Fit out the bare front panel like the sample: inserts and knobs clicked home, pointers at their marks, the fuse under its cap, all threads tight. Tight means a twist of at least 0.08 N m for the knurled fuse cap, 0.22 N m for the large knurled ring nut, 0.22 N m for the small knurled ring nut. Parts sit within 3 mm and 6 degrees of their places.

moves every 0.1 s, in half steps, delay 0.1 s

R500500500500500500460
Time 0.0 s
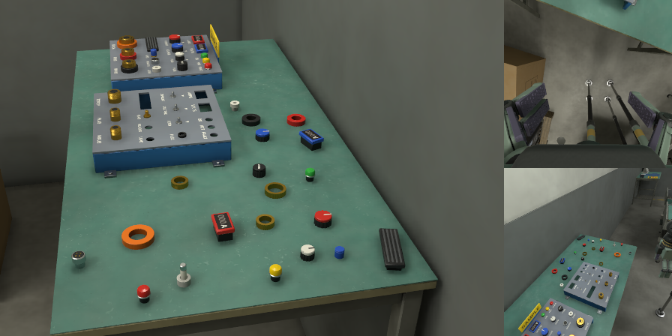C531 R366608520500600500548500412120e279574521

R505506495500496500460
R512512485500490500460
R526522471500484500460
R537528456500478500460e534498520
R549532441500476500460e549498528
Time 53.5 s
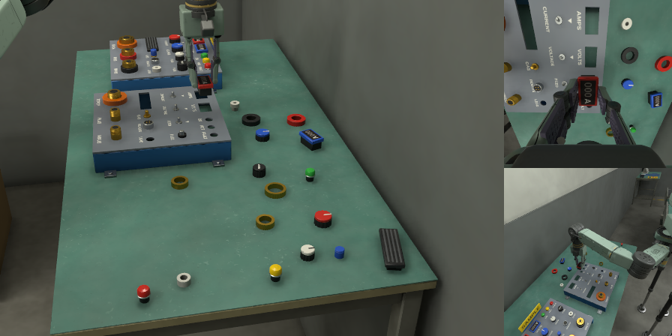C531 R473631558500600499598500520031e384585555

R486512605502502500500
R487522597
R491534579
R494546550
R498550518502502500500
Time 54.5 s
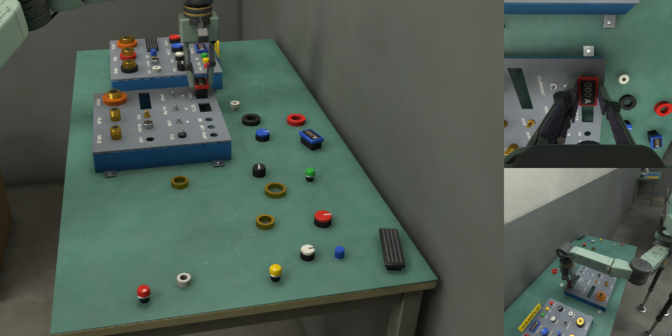C531 R469644584500600500598500519031e383593557

hold
R500502498
R500506496
R498508498
R498510500
R500514500
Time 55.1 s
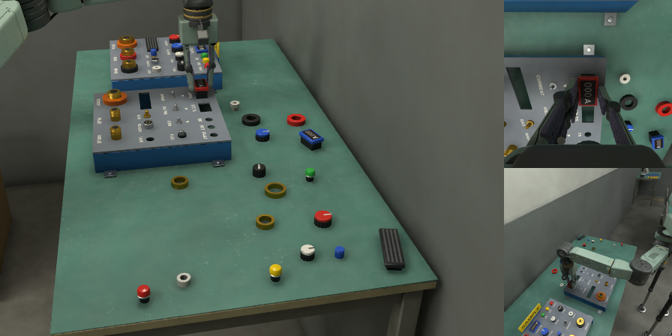C531 R469646584500600500598500519031e383594557

R502518498
R500520498
R500518500
R500514500
R500512500498500500500
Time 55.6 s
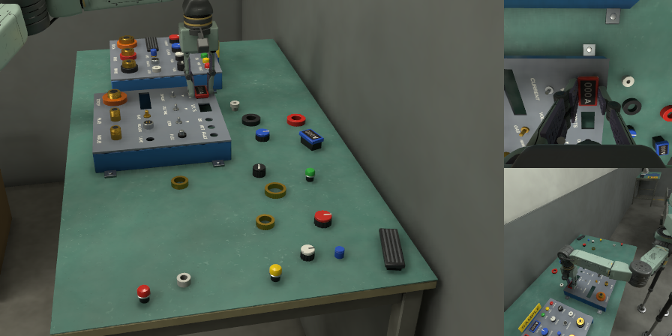C531 R469650583500600500598500519031e383596558

R500514500
R500518500
R500522500
R500526500
R500530498
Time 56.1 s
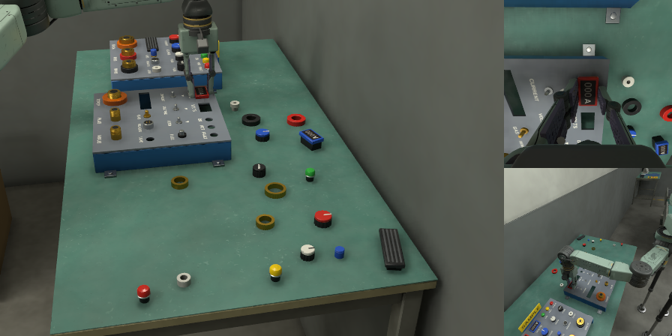C531 R469650584501600500598499519031e382596558

R500534498
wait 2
R500520498
R500508498
R500502498
R500496498
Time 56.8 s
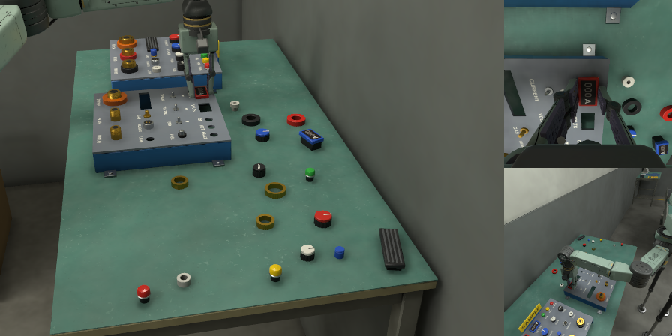C531 R469650584501600500598499519031e382596558

R500494498
hold
hold
R500494498500500502510
hold
hold
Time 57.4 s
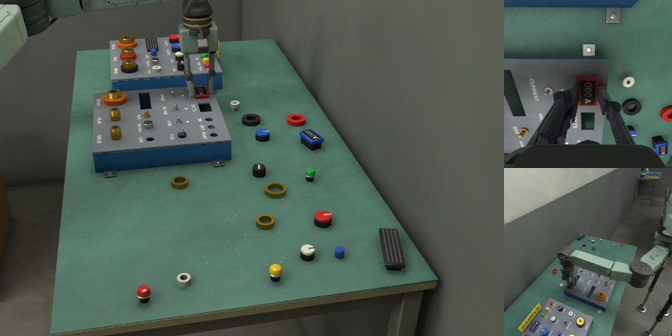C531 R469650583501600500598499519033e382596558

hold
R500502500500500500500
hold
hold
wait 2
R500486500
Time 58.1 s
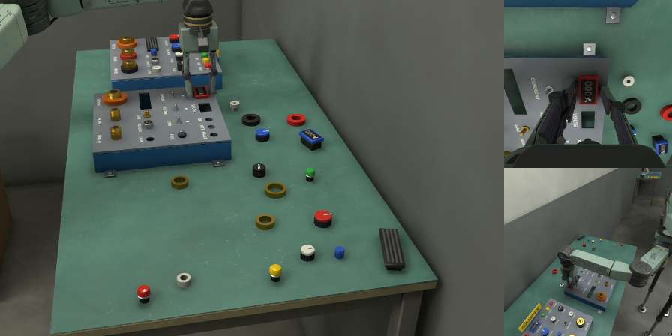C531 R469650583500600500598500519041e383596558

R500468500
R507450493
R516444480500500500494
R535454458
R552476436
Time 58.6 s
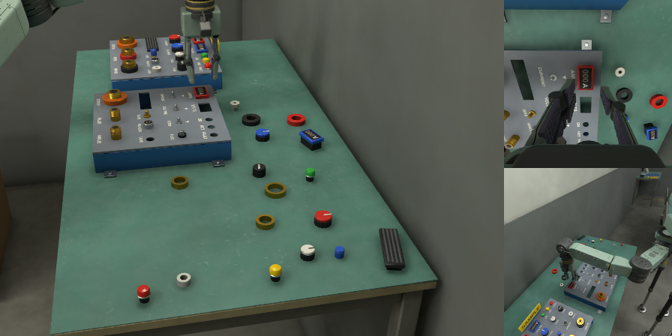C531 R473638579501600500598499519037e386590556

R563490423
R561498423
R564504421
R564506421
R564508421
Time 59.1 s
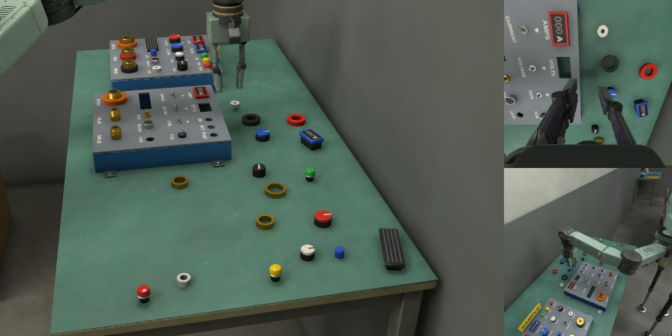C531 R490637558500600500598500519035e400588552

R563510423
R563514423
R561516423
R561516423
R561518425
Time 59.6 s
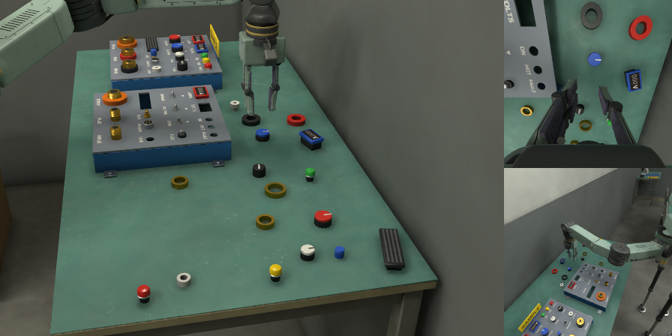C531 R505640539500600500598500519035e414589547

R563522423
R561524427500498500500
R559526426
R557530428
R550532437
